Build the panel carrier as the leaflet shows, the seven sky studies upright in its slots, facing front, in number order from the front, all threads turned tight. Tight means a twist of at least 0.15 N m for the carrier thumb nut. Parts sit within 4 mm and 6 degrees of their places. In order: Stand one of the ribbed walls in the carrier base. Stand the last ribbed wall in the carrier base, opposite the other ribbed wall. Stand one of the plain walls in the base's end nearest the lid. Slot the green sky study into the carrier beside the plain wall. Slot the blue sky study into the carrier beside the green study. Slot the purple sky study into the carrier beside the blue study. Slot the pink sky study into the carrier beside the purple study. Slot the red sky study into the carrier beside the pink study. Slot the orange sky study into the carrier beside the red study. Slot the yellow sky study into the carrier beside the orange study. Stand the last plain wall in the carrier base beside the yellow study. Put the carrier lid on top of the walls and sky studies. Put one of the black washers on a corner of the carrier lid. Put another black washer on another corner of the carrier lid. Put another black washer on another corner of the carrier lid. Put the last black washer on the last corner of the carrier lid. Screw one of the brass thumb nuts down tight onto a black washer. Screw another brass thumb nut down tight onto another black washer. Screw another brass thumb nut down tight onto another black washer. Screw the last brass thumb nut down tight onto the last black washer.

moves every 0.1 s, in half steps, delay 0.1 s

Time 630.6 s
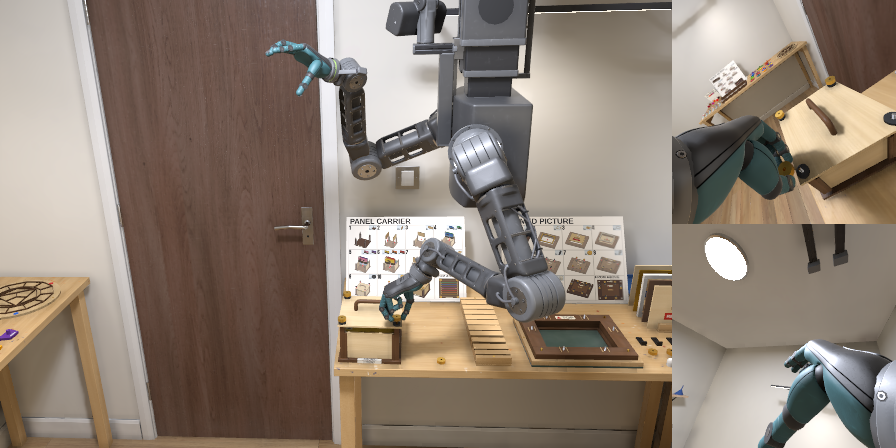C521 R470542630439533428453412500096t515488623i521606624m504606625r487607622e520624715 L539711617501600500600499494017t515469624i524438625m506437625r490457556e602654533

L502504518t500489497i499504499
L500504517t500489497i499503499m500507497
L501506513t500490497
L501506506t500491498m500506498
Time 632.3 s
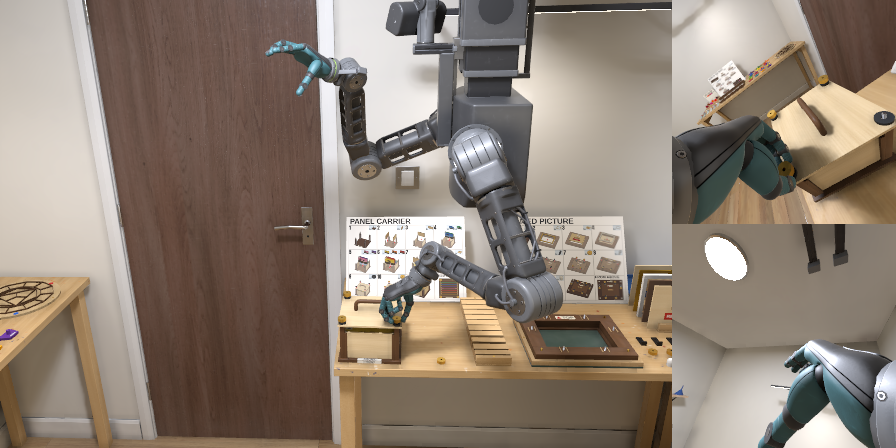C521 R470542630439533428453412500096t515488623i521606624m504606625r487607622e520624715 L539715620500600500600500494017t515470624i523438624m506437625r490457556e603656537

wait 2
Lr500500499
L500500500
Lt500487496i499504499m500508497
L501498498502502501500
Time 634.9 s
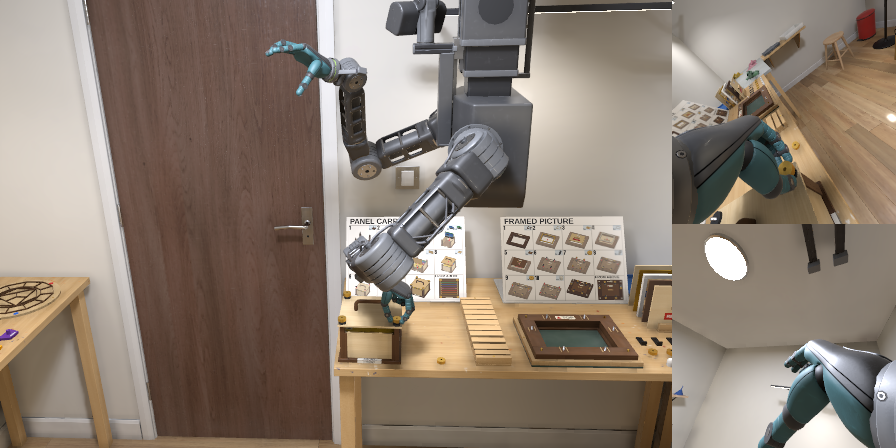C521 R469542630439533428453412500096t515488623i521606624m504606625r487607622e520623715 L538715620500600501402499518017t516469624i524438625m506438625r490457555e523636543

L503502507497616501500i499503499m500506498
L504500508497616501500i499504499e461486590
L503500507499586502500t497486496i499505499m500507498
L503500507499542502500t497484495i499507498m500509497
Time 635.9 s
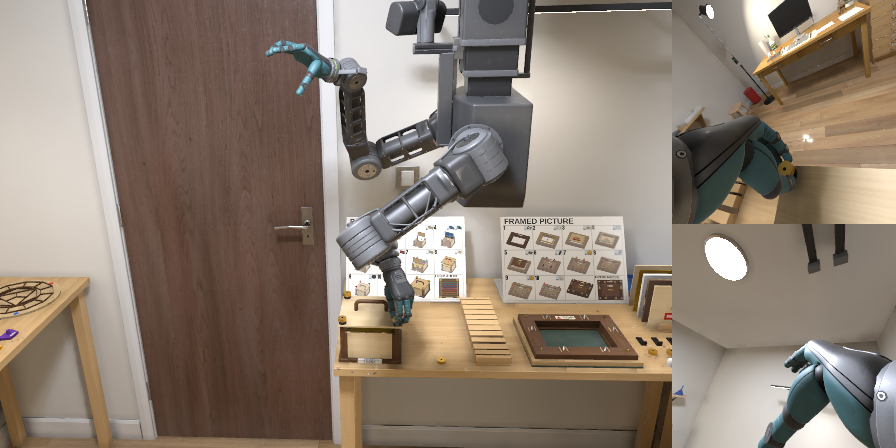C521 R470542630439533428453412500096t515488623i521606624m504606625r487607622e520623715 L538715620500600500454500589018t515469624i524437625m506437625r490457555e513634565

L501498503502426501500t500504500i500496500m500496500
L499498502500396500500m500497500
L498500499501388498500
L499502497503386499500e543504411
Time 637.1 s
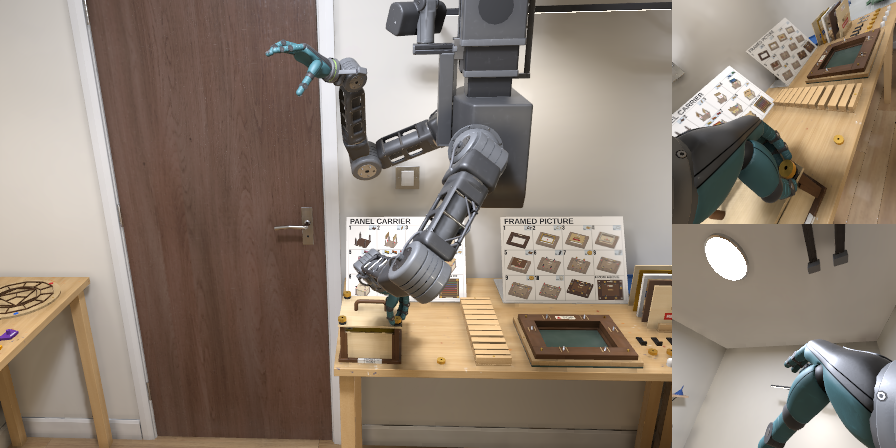C521 R470542630439533428453412500096t515488623i521606624m504606625r487607622e520624715 L538715620500600499448499415028t515474624i524432626m507432626r490459565e541633521

L504500501504412501500
L504500501503416502500
L505500503502416501500
L502500504500410500500
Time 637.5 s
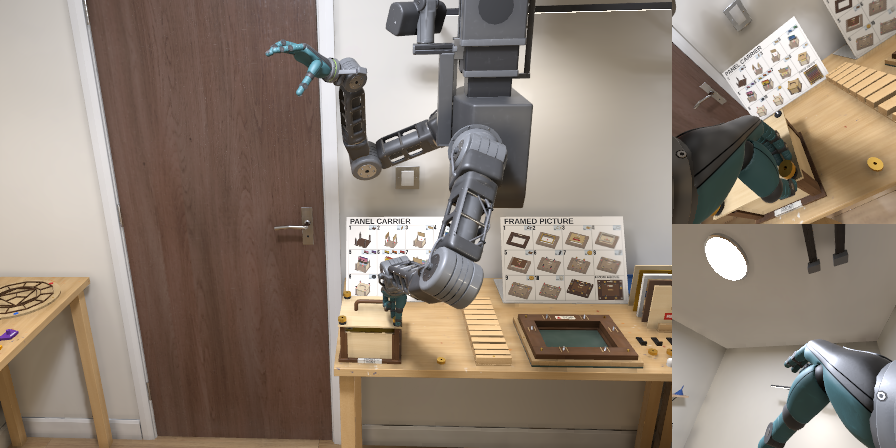C521 R470542630439533428453412500096t515488623i521606624m504606625r487607622e520623715 L539715619501600500510500400028t515474624i524432626m507431626r490460566e556633514

L501500503502404501500
L501498503501396503500
L500498500499390502500t500496501i500506500m500506500
L499498502499386502500e624570588
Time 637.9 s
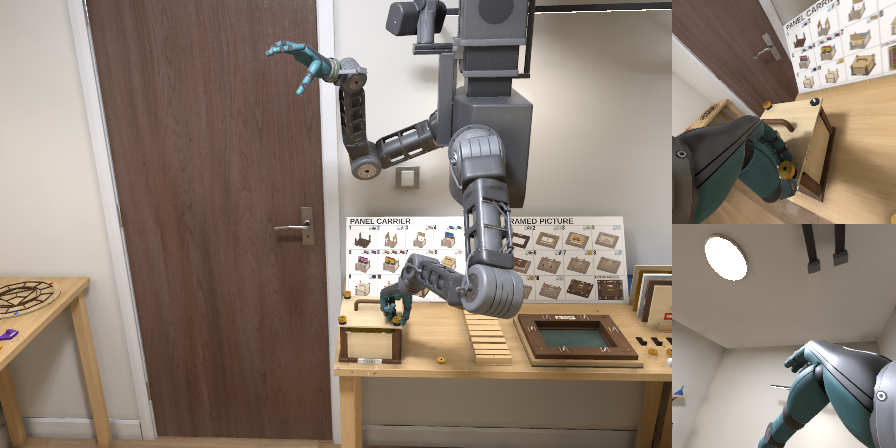C521 R470542630439533428453412500096t515488623i521606624m504606625r487607622e520623715 L539715620501600501571500429028t515474624i524432626m507431626r490460566e578644517

L499500502499392502500t500496500
L502498501499430502500t500497499i499503499m499501499
L501498498498482503500t501492498i499504499m499503498r500499498
L499500497498542503500t501490497i499505498m499506497r500500497
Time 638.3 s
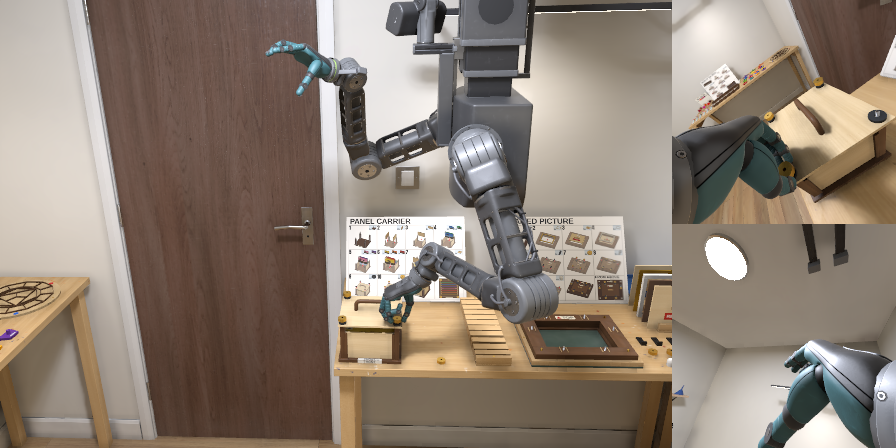C521 R470542630439533428453412499096t515488623i521606624m504606625r487607622e520623715 L539715621501600502600499492019t515470624i524437626m506435626r490460566e600655534

L500500500496586502500t501486495i499507497m500508497e410454415
L498500499497610501500t500486495i499508497r500500497
L498500499499614502500t500485495i499509497m500508497r500500497
L500500500500606500500t500481493i498510497m500509496
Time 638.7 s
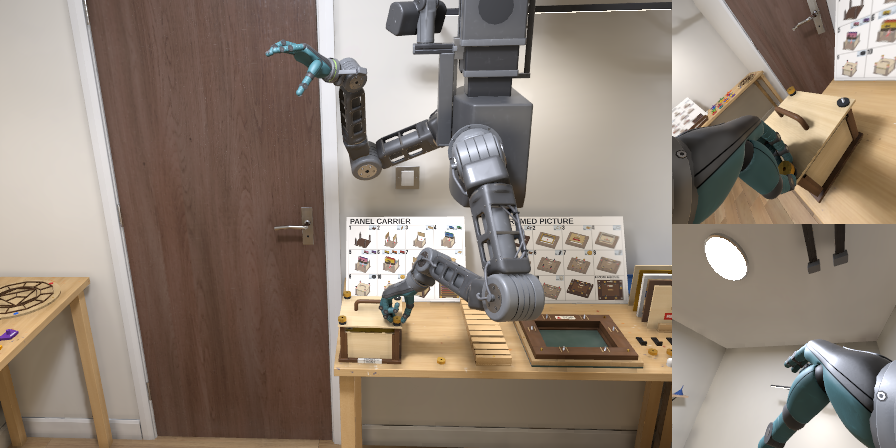C521 R470542630439533428453412500096t515488623i521606624m504606625r487607622e520624715 L539715620500600500577500436016t517469624i524439625m506437625r490460562e579644518

L500500500500598500500t500480493m500510496r500500497
L497500501500594500500t500479493i498511497
L497500501500590500500r500499497
L497500501500586500500t499481493i499510497m499509497
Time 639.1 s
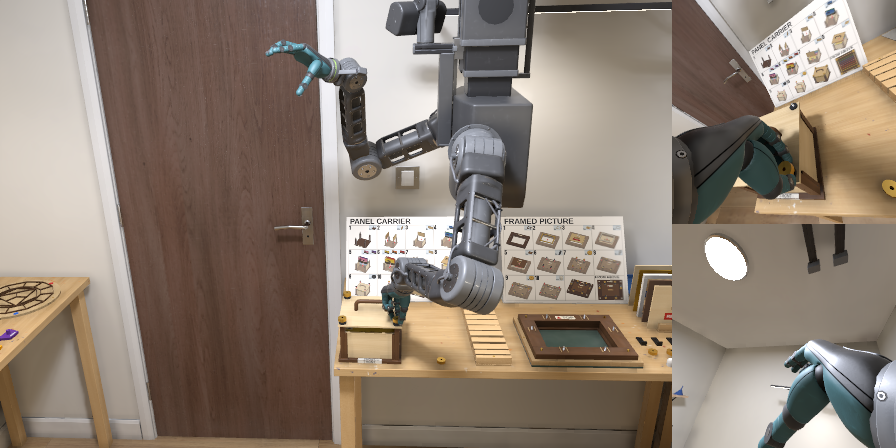C521 R470542630439533428453412500096t515488623i521606624m504606625r487607622e520624715 L539715620500600500518500402016t516468624i524439625m507437625r490460559e556634514

L497500501500588500500t499483494i498508497m499508497r500499498
L497500501500592500500t498486496i498507498m500507498r500499499
L496500502499598502500t498487496i499506498m500506498r500499499
L496500502499606502500t498488496r500499499
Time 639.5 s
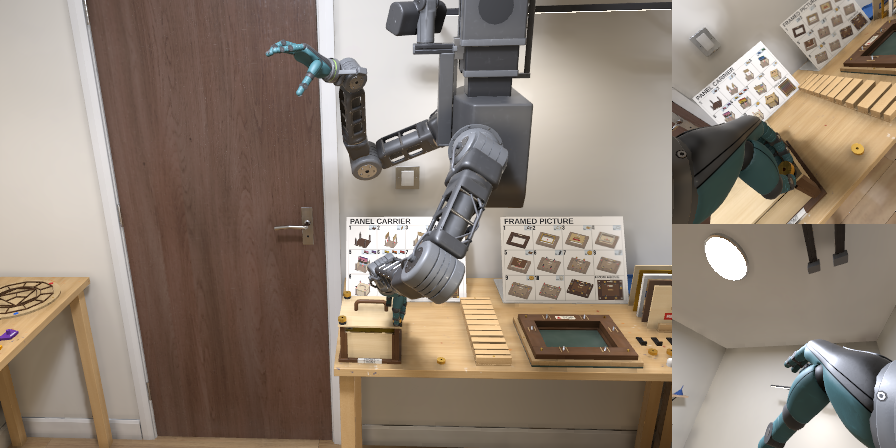C521 R470542630439533428453412500096t515488623i521606624m504606625r487607622e520624715 L539715620500600500464500407016t516468624i523439625m506437625r490458557e543631518

L498500503499614502500t498489497i499506498m500505498
L498500503498616499500t498490497
L497500505497618501500i499505498r500499500
L498500506499618502500
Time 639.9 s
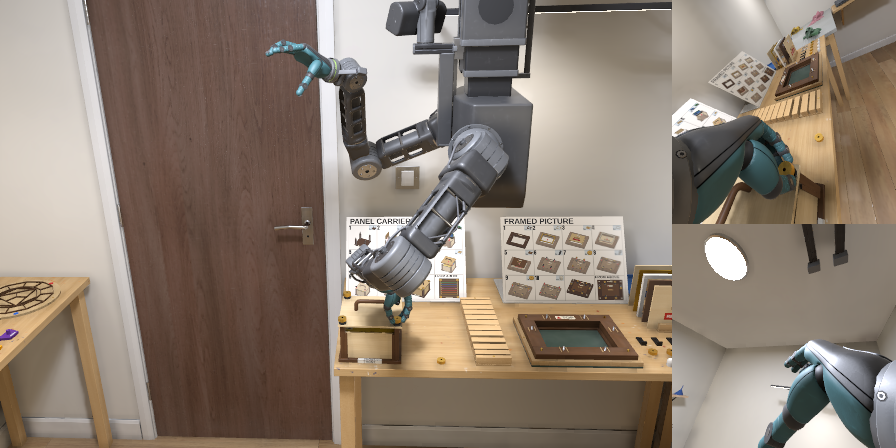C521 R470542630439533428453412500096t515488623i521606624m504606625r487607622e520623715 L539715620500600500405500469017t516469624i524439625m506437625r490457556e526634537

L498500506499618502500t498488496i499506498
L499500504499618502500t498486496i498507498m500506498
L501500506497618501500t498485495m500507498
L501500506497616501500t498485495i498508497m499508497e459486593
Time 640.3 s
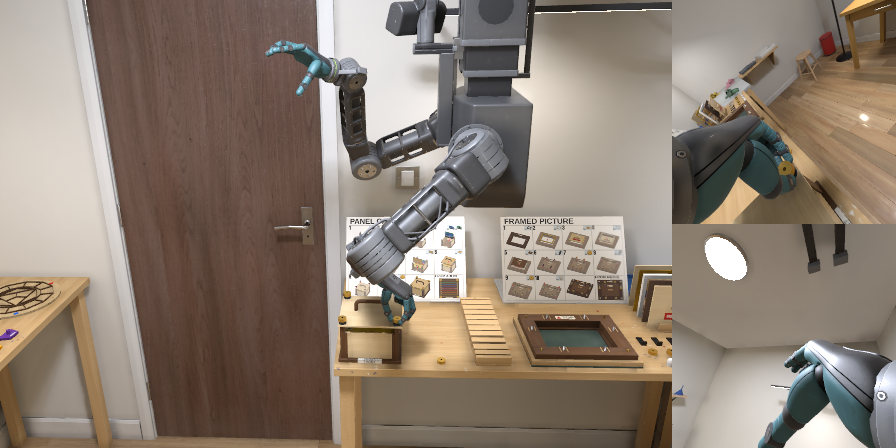C521 R470542630439533428453412500096t515488623i521606624m504606625r487607622e520623715 L538715620500600501414499550016t516469624i524438625m507436625r490457556e516635556

L503500507499600502500
L501498506499558502500
Lt498484495i499509497m500508497
Lt498483494i499510497m500509497
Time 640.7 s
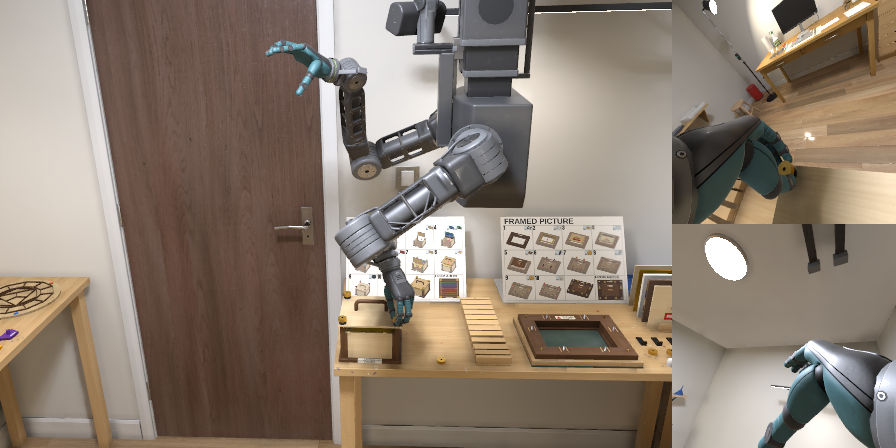C521 R470542630439533428453412500096t515488623i521606624m504606625r487607622e520624715 L538715620500600500452500588016t516468624i523438625m506436625r490457556e512632565

hold
Lt499490497i499506498m500506498
L502498504t500498500i499501500m500501500
L502496504500484500500t500502500i500498500m500499500
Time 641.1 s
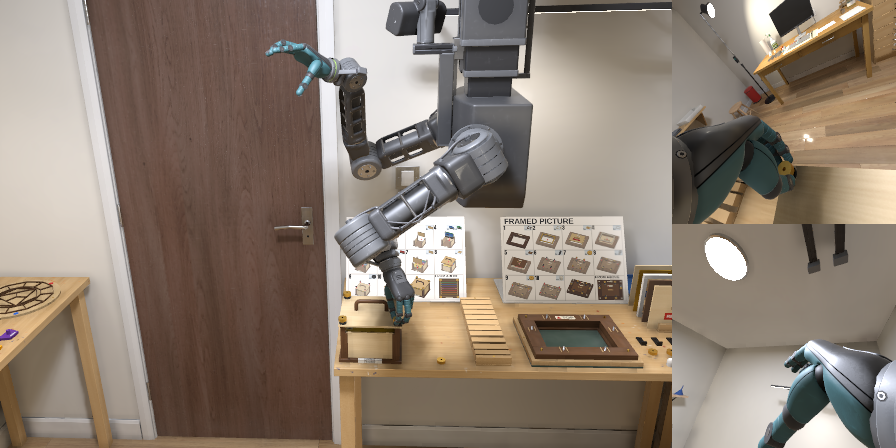C521 R470542630439533428453412500096t515488623i521606624m504606625r487607622e520623715 L538715620500600500453500588016t515468624i524439625m506436625r490457556e512632566

L501496503503442499500t500504500i500496500m500496500
L500498500503404499500
L499500497501388498500
L500502500501388498500
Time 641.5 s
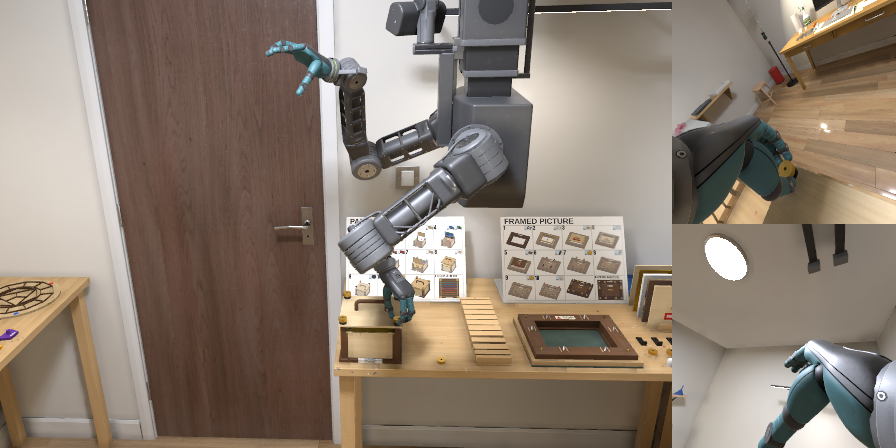C521 R470542630439533428453412500096t515488623i521606624m504606625r487607622e520623715 L538714620500600501423499564024t515472624i524434625m506432626r490457556e515634558

L498500499501388498500t500501500i500499500r500501503e546500410
L499500497503388499500
L499500497503386499500r500501503
L501502498503386499500
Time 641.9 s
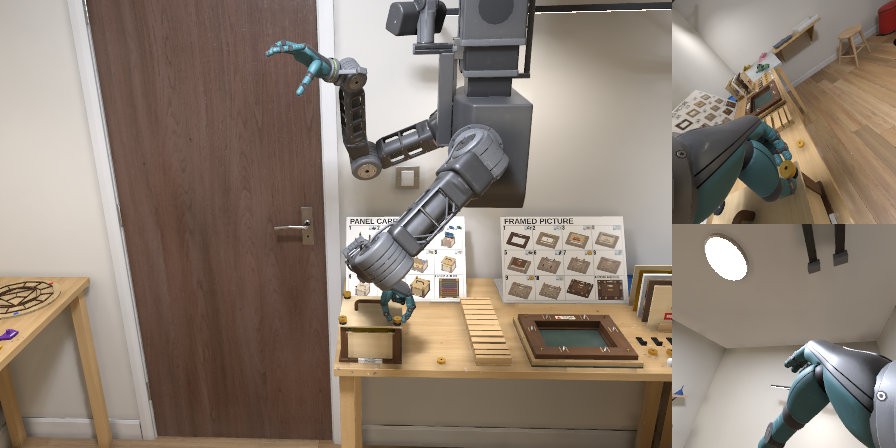C521 R470542630439533428453412500096t515488623i521606624m504606625r487607622e520623715 L538714620500600500401500486026t515473624i524433625m506432626r490457558e525635539

L501502498503388499500t500501500i500499500r500502504e567480418
L501500498502392501500r500502504
L503500499503402499500
L504500501503410499500
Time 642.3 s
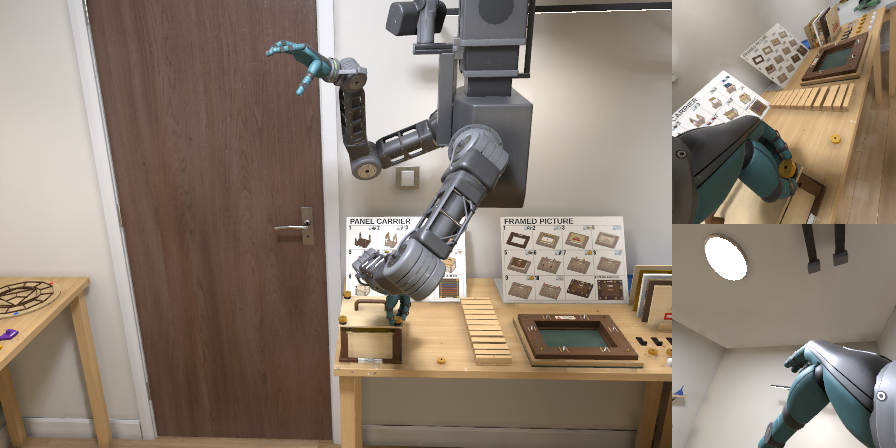C521 R470542630439533428453412500096t515488623i521606624m504606625r487607622e520623715 L538715620500600499451499413027t515474624i524432625m506432626r490460562e542631519

L502500501502414501500r500500501
L503500502502418501500r500500502
L503500502502420501500
L503500502502416501500r500500502
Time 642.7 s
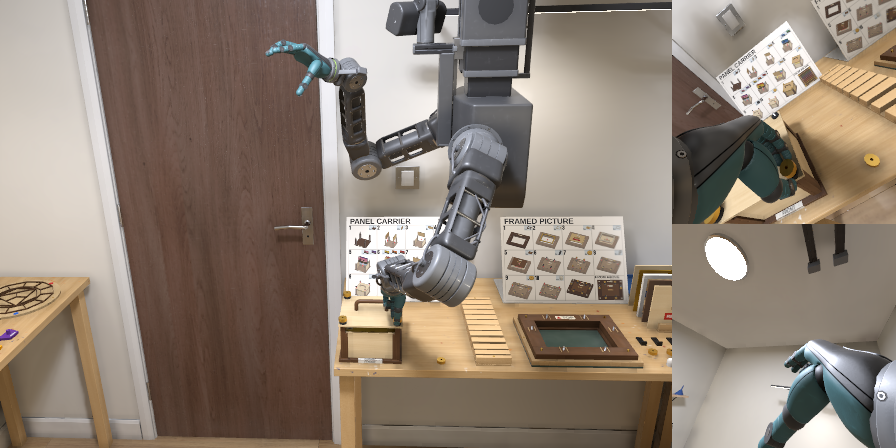C521 R470542630439533428453412500096t515488623i521606624m504606625r487607622e520623715 L539715620501600500511500401027t515474624i524432625m506432626r490460564e557634514

L503500502501412503500t500501501
L503500502501406503500
L501498503501396503500
L499500502499388502500t500494500i500504500m500506500e620572569
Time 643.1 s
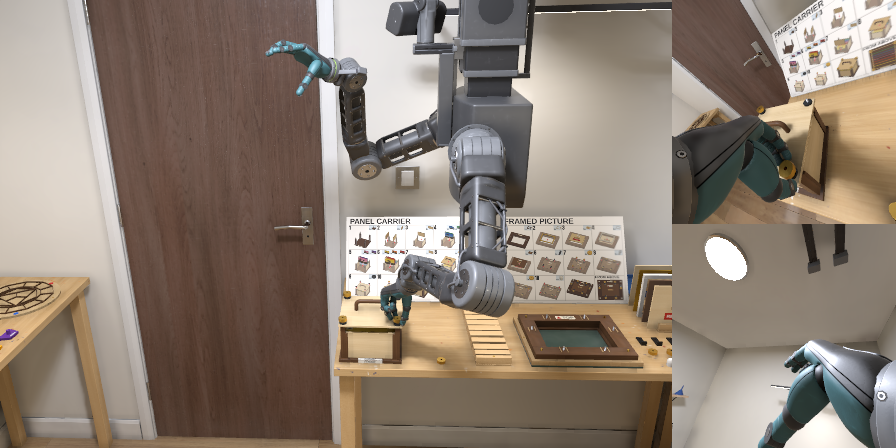C521 R470542630439533428453412500096t515488623i521606624m504606625r487607622e520623715 L539715620501600500562500422028t515475624i524432625m506432626r490460566e573641516

L499498502499384502500
L499498502499404502500i500504500
L502498501499450502500t501496499i499500500m500501499
L500498500498508503500t502490497i499503499m500504498r500500498e490498493
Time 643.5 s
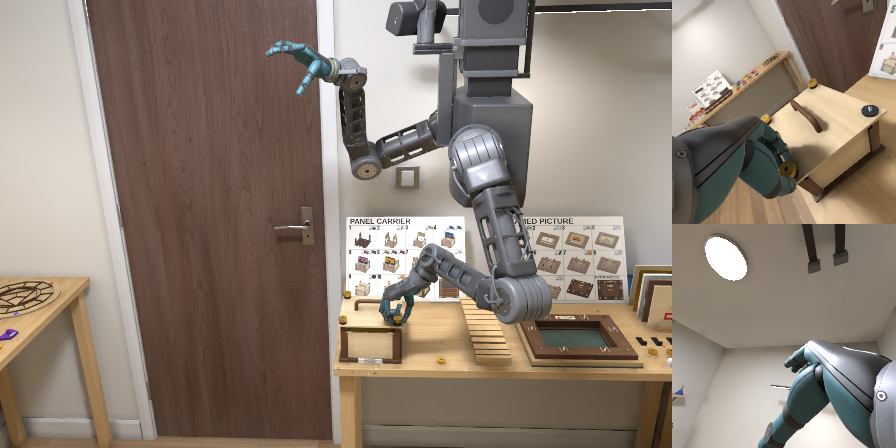C521 R470542630439533428452412499096t515488623i521606624m504606625r487607622e520623715 L539715620501600501599499487020t514471625i524436625m506437626r490460566e596654532

L499500502498562503500t502483494i498507497m500507496r500500497
L497500501499598502500t502482494i499509497m500508496
L497500501499612502500t501480493i499510497m500508496r500500497
L499500502500612500500t501476491i499512497m500510496r500500497
